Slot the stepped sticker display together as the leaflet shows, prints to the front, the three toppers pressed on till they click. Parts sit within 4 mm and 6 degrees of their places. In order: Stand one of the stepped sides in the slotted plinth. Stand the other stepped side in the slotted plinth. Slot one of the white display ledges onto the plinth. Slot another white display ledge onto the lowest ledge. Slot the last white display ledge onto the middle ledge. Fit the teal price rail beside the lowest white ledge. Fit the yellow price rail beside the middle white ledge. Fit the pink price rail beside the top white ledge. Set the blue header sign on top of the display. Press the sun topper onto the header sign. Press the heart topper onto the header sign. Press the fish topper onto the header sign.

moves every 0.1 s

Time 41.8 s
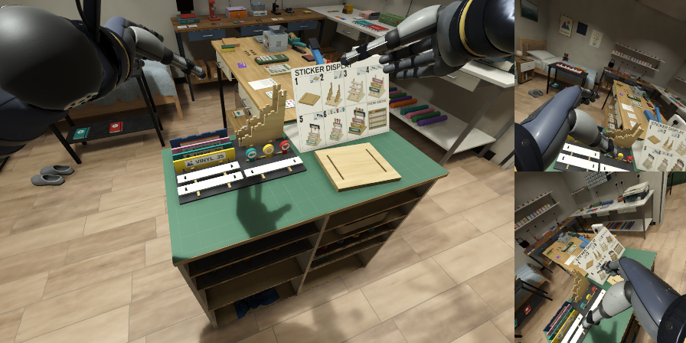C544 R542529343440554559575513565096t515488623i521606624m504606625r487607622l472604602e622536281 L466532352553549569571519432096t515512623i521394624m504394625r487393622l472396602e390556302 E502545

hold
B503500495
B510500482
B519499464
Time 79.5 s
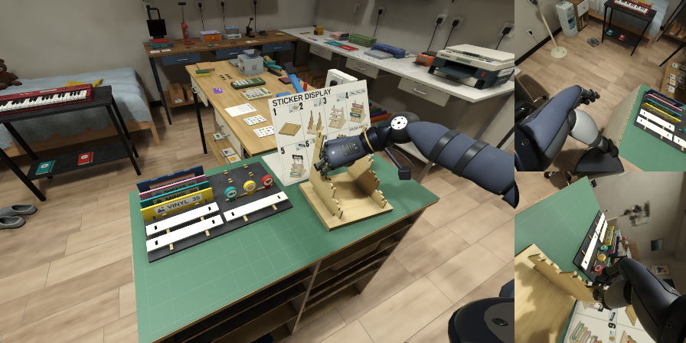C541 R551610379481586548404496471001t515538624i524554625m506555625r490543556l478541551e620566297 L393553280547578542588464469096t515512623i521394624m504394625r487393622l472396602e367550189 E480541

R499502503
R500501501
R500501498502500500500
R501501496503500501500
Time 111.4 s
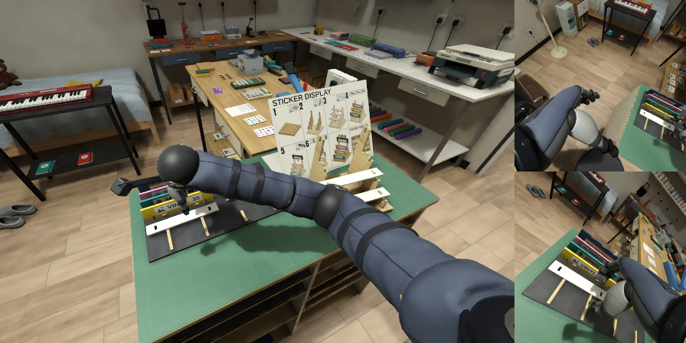C541 R452612350500600500458500591043t515517625i524575625m506576626r490540566l479539560e539591327 L393553280547578542588464469096t515512623i521394624m504394625r487393622l472396602e367550189 E480541

R500500500
hold
hold
Rt504502500i500504500m500501500
Rt529517498i501519499m500512502r500500505l500500501
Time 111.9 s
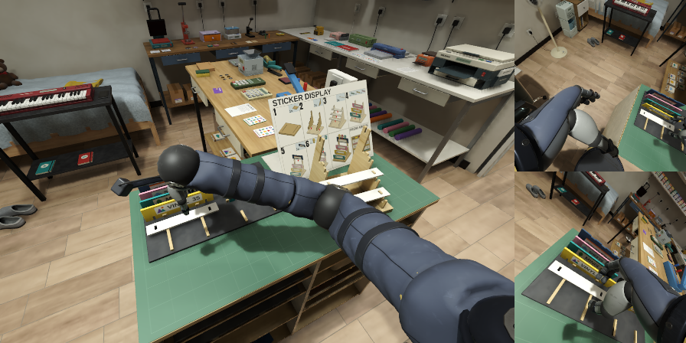C541 R452612350500600500458500591044t518518625i524578625m506577626r490540566l479539560e539591327 L393553280547578542588464469096t515512623i521394624m504394625r487393622l472396602e367550189 E480541

Rt549539485i502542492m500534502r498510535l500500514
Rt548558468i503555479m499562487r494552554l493522540
Rt520565456i502547474m498560477r493596531l483564537
Rt489553462i501525481m498535481r494589501l481577513
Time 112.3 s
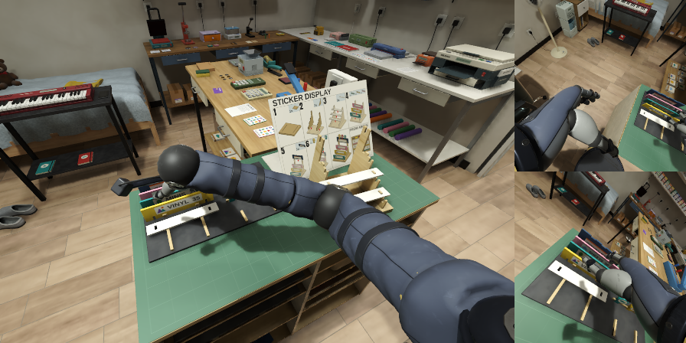C541 R452612350500600500458500591041t572584588i527637604m505642612r483610620l467578605e539591327 L393553280547578542588464469096t515512623i521394624m504394625r487393622l472396602e367550189 E480541

Rt488528479i500509491r499550482l487558489
Rt494507495i500501499m499500500l496523487
Rt499495506i501494506m500479513r501493504l499504497
Rt493488514i502483515m500423512r503447516l503477512
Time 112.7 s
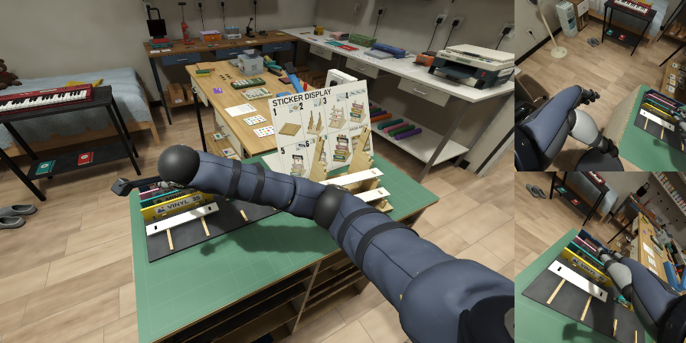C541 R452612350500600500458500591023t560598580i527638603m504634617r483632609l460616592e539591327 L394553280547578542588464469096t515512623i521394624m504394625r487393622l472396602e367550189 E480541

Rt482483516i502479516m501398474r506406490l512435506
Rt474483512i501477515m501422441r506414451l517423473
Rt481488508r504454443l513448453
Rt489496502i500490505l508482461
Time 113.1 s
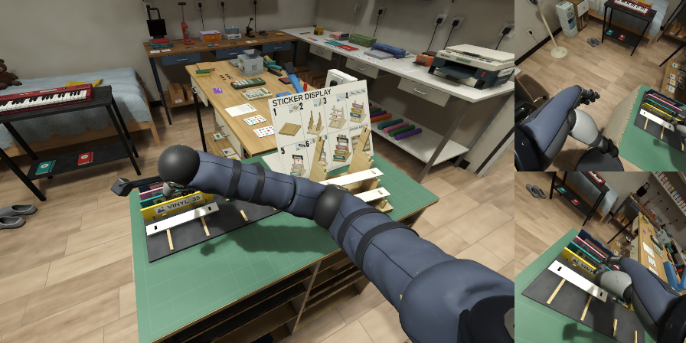C541 R452612350500600500458500591000t534580596i529613620m505540567r490536567l477536565e539591327 L394553280547578542588464469096t515512623i521394624m504394625r487393622l472396602e367550189 E480541

Rt498498499m500501493l503500486
Rt500498499r500501494l501501495
R500506500t500498499l500501496
R500517500500500501500r500501497l500500498
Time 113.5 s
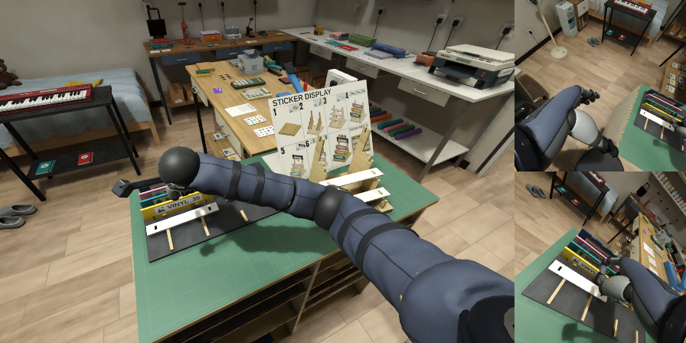C541 R452614350500600500458500591000t533578594i529610622m505541564r490537559l478537555e539591327 L394553280547577542588464469096t515512623i521394624m504394625r487393622l472396602e367550189 E480541

R499529500l500500499
R499537500
R499540500e507515492
R499538500500500501500e507513493
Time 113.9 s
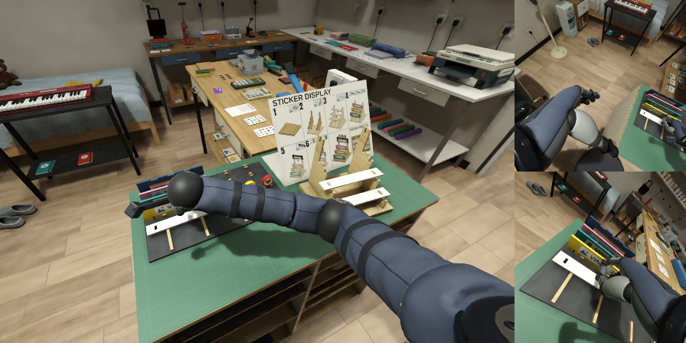C541 R451629350500600500458500591000t533578594i529610622m505541564r490538559l478537555e541598324 L394553280547577542588464469096t515512623i521394624m504394625r487393622l472396602e367550189 E480541

R499531500
R500522499
R500512499
hold
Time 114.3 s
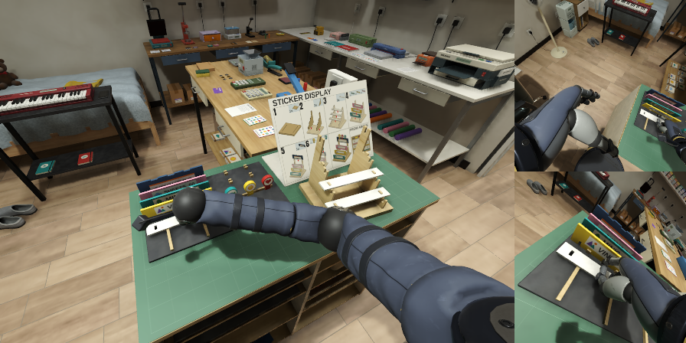C541 R451638349499600500458500591000t533578594i529610622m505541564r490538559l478537555e542602322 L393553280547578542588464469096t515512623i521394624m504394625r487393622l472396602e367550189 E480541

R502500498
R504499494
R505500491
R504500490
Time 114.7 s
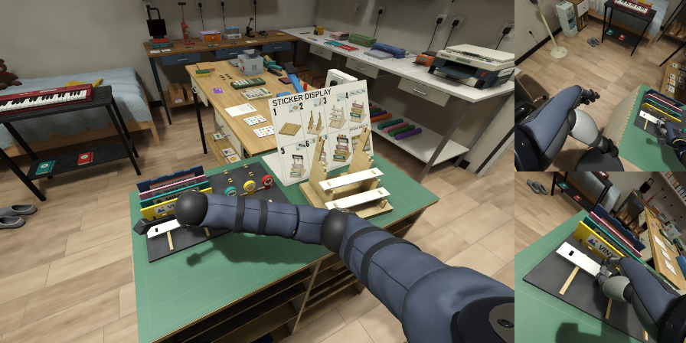C541 R453638347499600500458500591000t533578594i529610622m505541564r490538559l478537555e544603321 L394553280547577542588464469096t515512623i521394624m504394625r487393622l472396602e367550189 E480541

R503500492
hold
R501495499
R500487500
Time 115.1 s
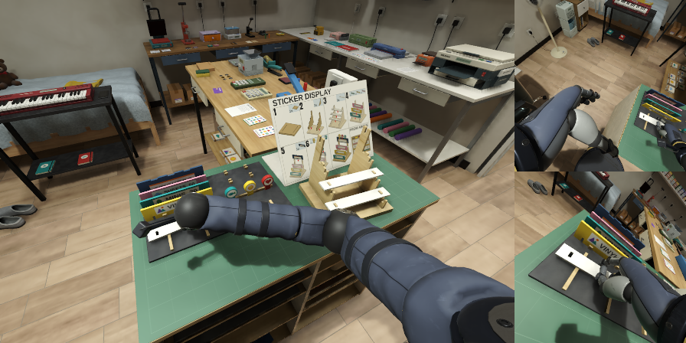C541 R453636345499600500458500591000t533578594i529610622m505541564r490538559l478537555e545603321 L394553280547577542588464469096t515512623i521394624m504394625r487393622l472396602e367550189 E480541

R500476501
R500466500
R500460500e494482511
R499460500e493480511
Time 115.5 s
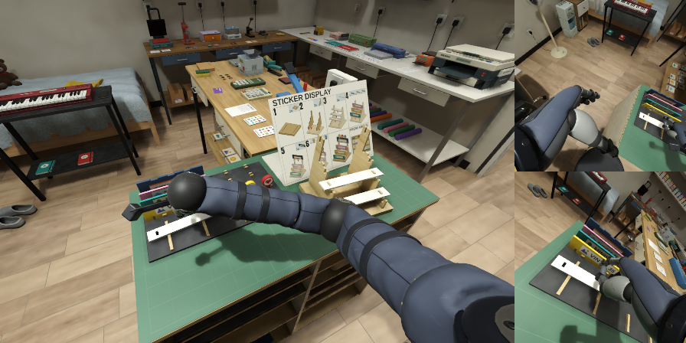C541 R453621346499600500458500591000t533578594i529610622m505541564r490538559l478537555e543598324 L394553280547577542588464469096t515512623i521394624m504394625r487393622l472396602e367550189 E480541

R500465500
R500476500500500500500
R500485500
R500492500
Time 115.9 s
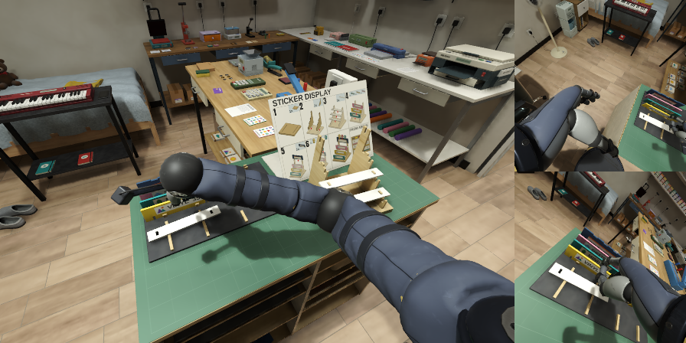C541 R453612345499600500458500591000t533578594i529610622m505541564r490538559l478537555e540593327 L394553280547578542588464469096t515512623i521394624m504394625r487393622l472396602e367550188 E480541

R500495500
hold
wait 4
Rt500498503m500499501
Rt499485516i498499501m500497512
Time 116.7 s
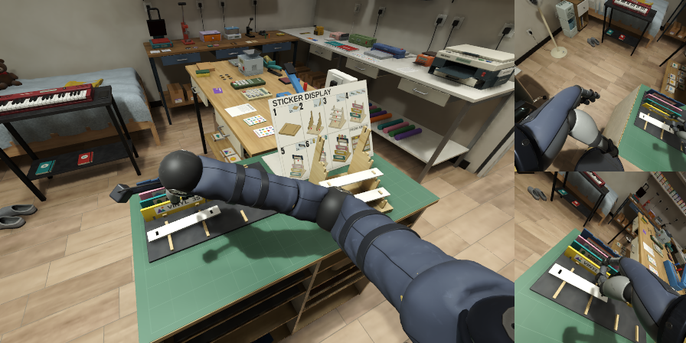C541 R453611345499600500458500591000t533577596i529610622m505540565r490538559l478537555e540592327 L394553280547578542588464469096t515512623i521394624m504394625r487393622l472396602e367550188 E480541

Rt494456530i497497502m500510541r500500502
Rt489433529i496496503m500542557r500502505l501501502
Rt486427513i497497502m501565546r500501504
Rt488450500i498498501m501555521r500501504
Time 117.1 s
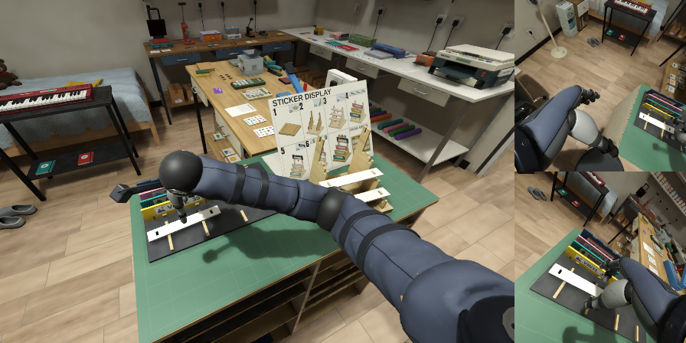C541 R453611345499600500458500591077t520505627i525606624m506587626r490539563l479538557e540592327 L394553280547577542588464469096t515512623i521394624m504394625r487393622l472396602e367550188 E480541

Rt492473495l501500502
Rm500511499
Rr500501501
Rl500501501
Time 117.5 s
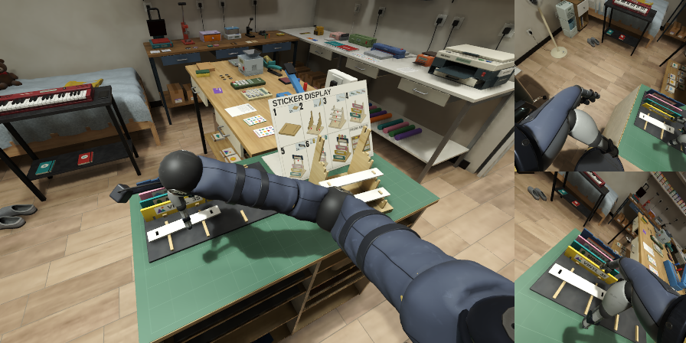C541 R453611345499600500458500591096t515488623i524606624m506606625r490539565l479538558e540592327 L394553280547577542588464469096t515512623i521394624m504394625r487393622l472396602e367550188 E480541

R499495502t500511501i500492501m500491500r500501501l500501501
R496486506500499500500i500488501m500488500l500501501e495487506
R490484511501498499500t500513501i500487501m500488500e494477510
R485491517501496499500t500511500i500489500m500488500e492479508
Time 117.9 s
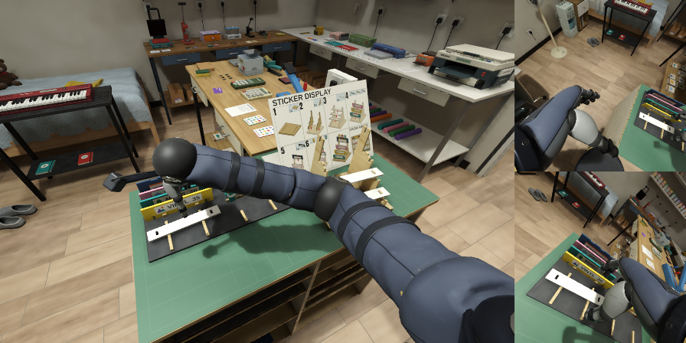C541 R450606349500600501456499590077t515501625i524593626m506593625r490540566l479539559e538587329 L393553280547578542588464469096t515512623i521394624m504394625r487393622l472396602e367550189 E480541

R486507516500496500500t500512500i500489500m500488500e494492502
R493526509t500512500i500490500m500488500
R499538502t500511500i500489500m500489500
R502541500t500502500i500499500m500499500
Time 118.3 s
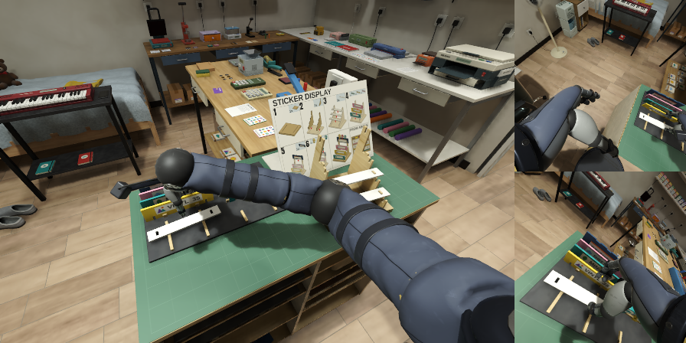C541 R447618352500600500454500589049t515515625i524579626m506579625r490540566l479539559e538588328 L394553280547578542588464469096t515512623i521394624m504394625r487393622l472396602e367550189 E480541

R501535500t500507499i499497499m500497499r500500498l500500498
R500525500t500502500i500497500m500497500r499500500l500500501
R500515500t500503500i500496500m500496500l501500500
R500509499r500500501l500500501
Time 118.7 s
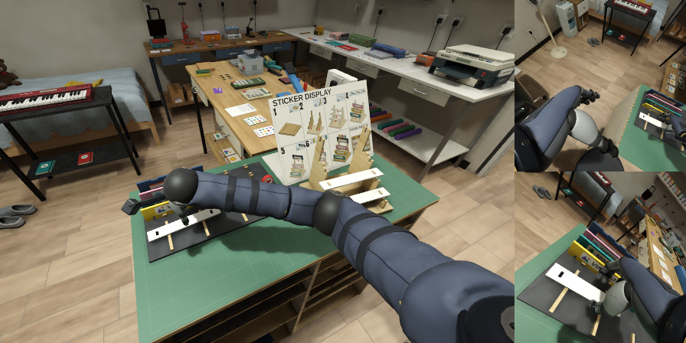C541 R448628352499600500454499589043t515518624i524577625m506576625r490540566l479539559e539594326 L394553280547577542588464469096t515512623i521394624m504394625r487393622l472396602e367550189 E480541

R500505499t500504500i500498500m500499500
Rt500499500i500499500
Rt500499500
hold
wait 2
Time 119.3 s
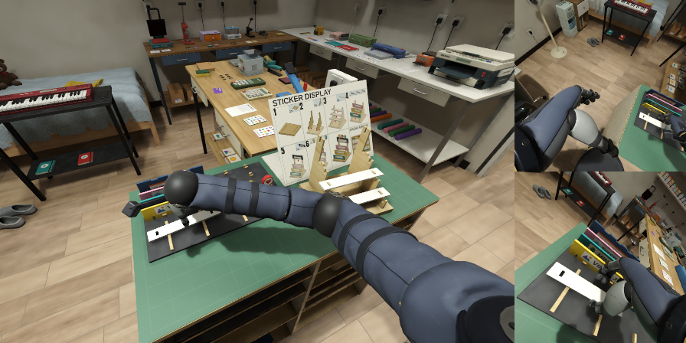C541 R447629352499600500454499589043t515518624i524576625m506576625r490540566l478539559e539595326 L394553280547577542588464469096t515512623i521394624m504394625r487393622l472396602e367550189 E480541

R499507500
R498514500
R498517499
R499515500
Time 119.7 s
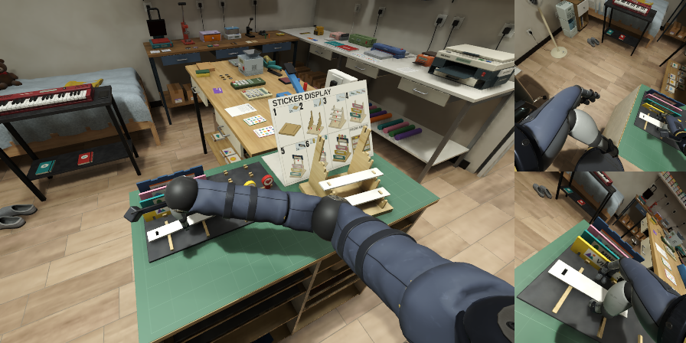C541 R447633352499600500454500589043t515518624i524576625m506576625r490540566l478539559e539597324 L393553280547578542588464469096t515512623i521394624m504394625r487393622l472396602e367550189 E480541

R501509500
R501503500
hold
Rt500504500i500495500m500496500
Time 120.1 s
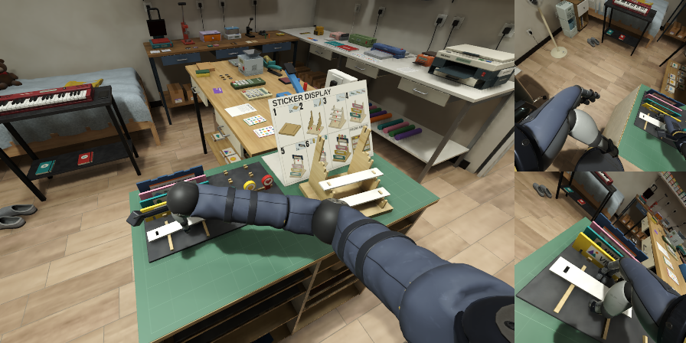C541 R447636352499600500454499589042t515518624i524575625m506575625r490540566l478539559e539598324 L393553280547578542588464469096t515512623i521394624m504394625r487393622l472396602e367550189 E480541

Rt500505500m500495500
Rt500505500i500495500m500495500
Rt500505500i500494500m500495500
Rt500504500i500495500m500495500
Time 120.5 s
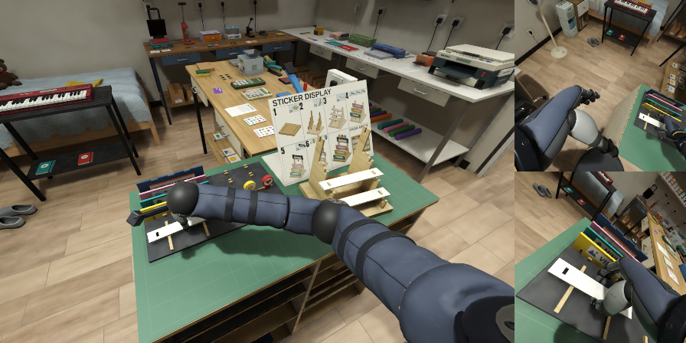C541 R447636352499600500454499589032t515523625i524569626m506570625r490540566l478539559e539598324 L394553280547578542588464469096t515512623i521394624m504394625r487393622l472396602e367550189 E480541

Rt500501500i500499500m501500500
Rt500506498i499498499m500499499r500500499
Rt501512497i499496498m500496498r500500497l501500498
Rt501515496i499493498m500493497
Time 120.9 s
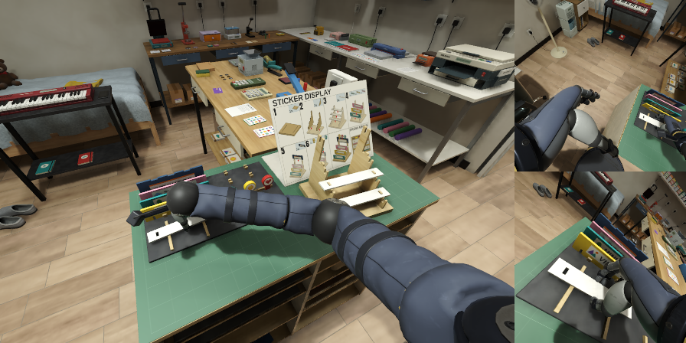C541 R447636352499600500454499589030t515524624i523569625m506569625r490540564l479539558e539598324 L394553280547578542588464469096t515512623i521394624m504394625r487393622l472396602e367550189 E480541

Rm500493498r500500497l501501497
Rr500500497
Rt501513497i499493498r500500497l501500497
Rr500500497l500500498
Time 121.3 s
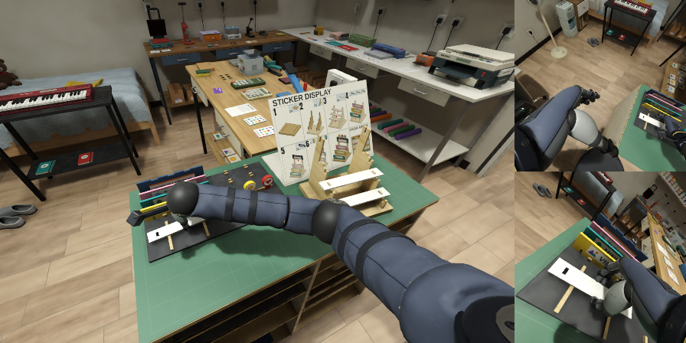C541 R447636352499600500454499589029t515524624i523568625m506569625r490540561l479540555e539598324 L394553280547578542588464469096t515512623i521394624m504394625r487393622l472396602e367550189 E480541

R500498500
R500487500r500501497l500500498e499492505
R503476499500500499500
R518470497i500493499l500501498
